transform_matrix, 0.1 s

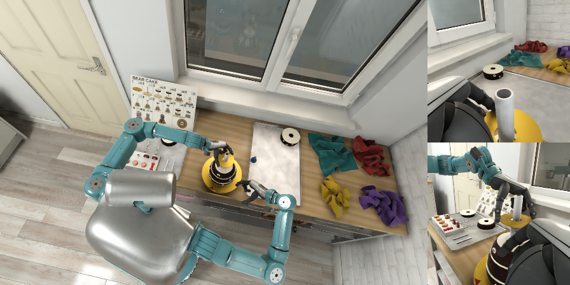R 364 -292 224, -38 54 -75, 72 69 13, 48, tips 15 4 125, 15 90 125, 6 44 74. L 497 -151 228, -21 -56 -80, -93 37 -2, 60, tips 15 5 124, 16 -95 126, 6 -44 63. Base. Camera -2 -239 1263, 47 15 -87, 42 -90 7
right matrix: -0.587 0.715 -0.379 0.364 0.490 0.687 0.537 -0.292 0.645 0.130 -0.753 0.224; gripper: 0.048; thumb: 0.015 0.004 0.125; index: 0.015 0.090 0.125; middle: 0.006 0.044 0.074
left matrix: -0.301 -0.931 -0.207 0.497 -0.741 0.365 -0.563 -0.151 0.600 -0.016 -0.800 0.228; gripper: 0.060; thumb: 0.015 0.005 0.124; index: 0.016 -0.095 0.126; middle: 0.006 -0.044 0.063
base: 0.000 0.000 0.000

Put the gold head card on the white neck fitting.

right matrix: -0.587 0.715 -0.379 0.364 0.490 0.686 0.538 -0.292 0.645 0.130 -0.753 0.224; index: 0.015 0.089 0.125
left matrix: -0.301 -0.931 -0.207 0.497 -0.740 0.365 -0.564 -0.151 0.601 -0.016 -0.799 0.216; gripper: 0.045; thumb: 0.015 -0.001 0.125; index: 0.016 -0.089 0.127; middle: 0.006 -0.045 0.063
